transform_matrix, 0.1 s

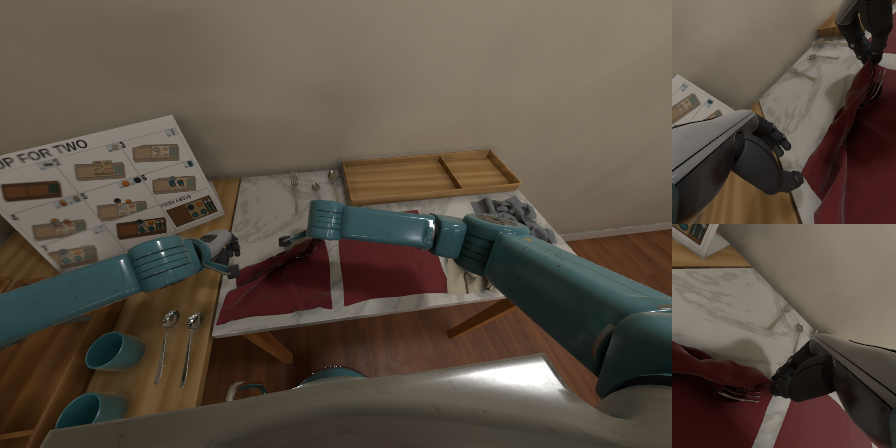R 485 -9 886, -1 -1 -100, 100 0 -1, 0, tips 15 40 125, 22 51 126, 5 48 125. L 420 209 907, 0 0 -100, -100 0 0, 35, tips 15 -22 124, 21 -72 125, 4 -72 126. Base. Camera 127 -9 1402, 60 -8 -79, -13 -99 0
right matrix: -0.003 1.000 -0.005 0.485 1.000 0.003 -0.006 -0.009 -0.006 -0.005 -1.000 0.886; gripper: 0.000; thumb: 0.015 0.040 0.125; index: 0.022 0.051 0.126; middle: 0.005 0.048 0.125
left matrix: 0.001 -1.000 0.000 0.420 -1.000 -0.001 -0.004 0.209 0.004 0.001 -1.000 0.907; gripper: 0.035; thumb: 0.015 -0.022 0.124; index: 0.021 -0.072 0.125; middle: 0.004 -0.072 0.126
base: 0.000 0.000 0.000

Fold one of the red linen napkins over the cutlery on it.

right matrix: -0.002 1.000 -0.006 0.487 1.000 0.002 -0.007 -0.010 -0.007 -0.006 -1.000 0.894; thumb: 0.018 0.070 0.112; index: 0.019 0.030 0.116; middle: 0.005 0.040 0.120
left matrix: 0.002 -1.000 0.000 0.420 -1.000 -0.002 -0.004 0.210 0.004 0.000 -1.000 0.908; gripper: 0.036
